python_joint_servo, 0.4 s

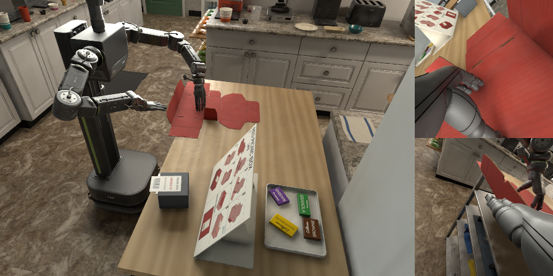R joints 62 79 -91 136 76 -31 0, 337 -161 899, -9 19 -98, 56 82 11, 25, tips 47 87 62, 22 119 82, 4 129 85, -17 122 81, -34 103 71. L joints 78 26 -94 79 98 -43 -28, 559 1 893, 1 -2 -100, -28 96 -2, 81, tips 13 8 103, 18 -89 104, 4 -89 105, -11 -90 102, -24 -88 86. Torso joints 728. Base. Camera 847 -1320 1757, -13 76 -63, 98 19 3
right.servo_j([1.089, 1.384, -1.585, 2.369, 1.335, -0.540, -0.002])
right.gripper.move(0.025)
right.move_thumb(0.047, 0.087, 0.062)
right.move_index(0.022, 0.119, 0.082)
right.move_middle(0.004, 0.129, 0.085)
right.move_ring(-0.017, 0.122, 0.081)
right.move_little(-0.034, 0.103, 0.071)
left.servo_j([1.367, 0.447, -1.643, 1.376, 1.716, -0.759, -0.493])
left.gripper.move(0.081)
left.move_thumb(0.013, 0.008, 0.103)
left.move_index(0.018, -0.089, 0.104)
left.move_middle(0.004, -0.089, 0.105)
left.move_ring(-0.011, -0.090, 0.102)
left.move_little(-0.024, -0.088, 0.086)
torso.move(0.728)
base.move(0.000, 0.000, 0.000)

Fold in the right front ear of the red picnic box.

right.servo_j([1.205, 1.438, -1.510, 2.336, 1.382, -0.936, -0.101])
right.gripper.move(0.024)
right.move_thumb(0.048, 0.088, 0.063)
right.move_index(0.023, 0.120, 0.081)
right.move_middle(0.004, 0.128, 0.086)
right.move_ring(-0.015, 0.122, 0.082)
right.move_little(-0.034, 0.104, 0.071)
left.servo_j([1.364, 0.432, -1.655, 1.355, 1.711, -0.771, -0.488])
left.gripper.move(0.080)
left.move_thumb(0.014, 0.006, 0.103)
left.move_middle(0.002, -0.084, 0.107)
